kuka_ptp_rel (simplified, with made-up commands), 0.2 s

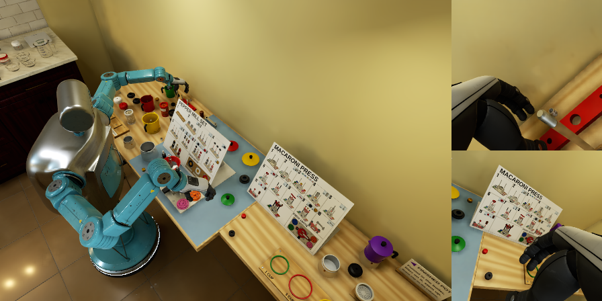R joints 115 46 -69 80 80 -90 23, 599 -287 325, 0 0 -100, 99 17 0, 44, tips 15 17 124, 24 76 125, 6 76 125. L joints 131 105 -119 96 57 -57 39, 417 668 72, 6 5 -100, -77 -64 -8, 42, tips 15 -19 125, 24 -75 125, 6 -76 125. Torso joints 255. Base. Camera 695 -840 1199, 0 67 -75, 100 -1 0

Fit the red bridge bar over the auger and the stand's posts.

R: PTP_REL {A1 0.18, A2 -0.12, A3 0.03, A4 -0.19, A5 0.02, A6 -0.13, A7 -0.07}
R: GRIP(44.1)
L: PTP_REL {A1 1.09, A2 -0.48, A3 -3.59, A4 -1.22, A5 -0.16, A6 1.96, A7 0.67}
L: GRIP(41.7)
SET_torso({t1 -1.2})
